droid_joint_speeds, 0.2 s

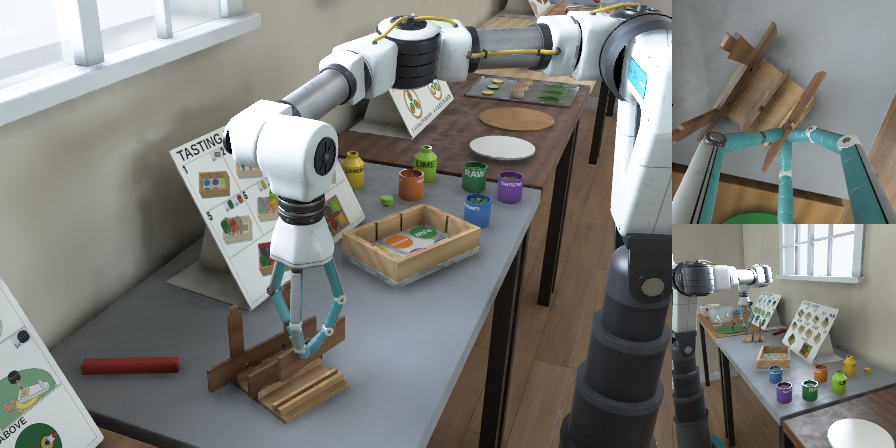R joints 92 -13 -100 55 -83 82 99, 499 257 88, 0 0 -100, -86 51 -1, 0, tips 0 -7 199, 4 5 198, -4 5 198. Torso joints 393. Base. Camera 320 1087 693, 14 -89 -44, -99 -16 0

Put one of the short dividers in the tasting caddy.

[0.15, 0.63, 0.08, 0.89, 0.01, 0.06, -0.46, 0.85, 0.000, 0.000, 0.000, 0.000, 0.000, 0.000, 0.000, 0.000, 0.000, 0.000, 0.000, 0.000, 0.00]
